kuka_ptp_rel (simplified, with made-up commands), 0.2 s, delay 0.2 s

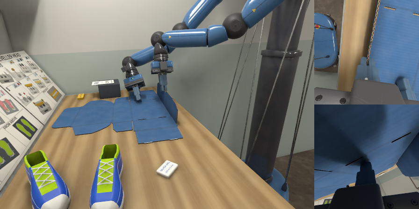R joints 15 37 33 48 -82 91, 610 -187 33, 9 74 -66, -89 35 28, 0. L joints -44 40 48 -17 -98 118, 513 -114 87, 9 33 -94, 97 -26 0, 3. Torso joints 790. Base. Camera 898 611 322, -40 -84 -35, -90 44 -3

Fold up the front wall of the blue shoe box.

R: PTP_REL {A1 0.32, A2 0.91, A3 2.82, A4 -0.57, A5 0.27, A6 2.36}
L: PTP_REL {A1 0.01, A2 -2.03, A3 3.92, A4 -0.12, A5 -1.62, A6 -0.82}
L: GRIP(0.5)
